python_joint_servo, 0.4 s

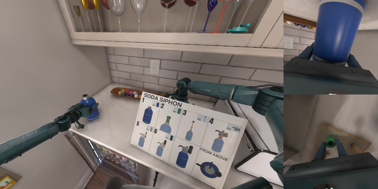R joints 87 56 -99 85 -91 79 -60, 507 -350 78, 0 0 -100, 100 -1 0, 33. L joints 60 45 -81 80 -29 -15 104, 688 208 109, 91 -35 -22, 36 93 1, 90. Torso joints 495. Base. Camera 116 -20 528, 80 -19 -56, -23 -97 0
right.servo_j([1.525, 0.978, -1.725, 1.481, -1.581, 1.375, -1.052])
right.gripper.move(0.033)
left.servo_j([1.050, 0.784, -1.417, 1.396, -0.507, -0.264, 1.809])
left.gripper.move(0.090)
torso.move(0.495)
base.move(0.000, 0.000, 0.000)

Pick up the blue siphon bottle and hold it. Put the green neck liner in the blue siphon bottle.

right.servo_j([1.604, 0.905, -1.693, 1.459, -1.573, 1.472, -0.994])
right.gripper.move(0.022)
left.servo_j([1.132, 0.854, -1.531, 1.595, -0.450, -0.342, 1.797])
left.gripper.move(0.075)
